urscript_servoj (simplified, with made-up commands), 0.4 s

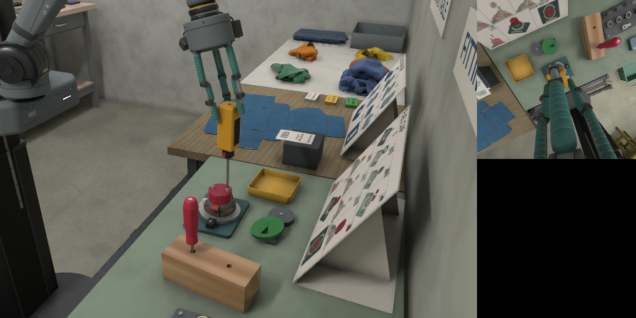R joints 26 -46 26 83 -31 67 -10, 657 40 295, 31 -9 -95, 28 -94 18, 50. Torso joints 815. Base. Camera 959 -800 646, -27 84 -47, 95 32 3
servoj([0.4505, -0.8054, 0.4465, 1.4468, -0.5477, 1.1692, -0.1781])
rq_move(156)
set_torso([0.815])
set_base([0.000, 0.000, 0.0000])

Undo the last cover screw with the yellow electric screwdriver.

servoj([0.4647, -0.6448, 0.4732, 1.2505, -0.5248, 1.3394, -0.4755])
rq_move(174)
set_base([0.000, 0.000, -0.0001])
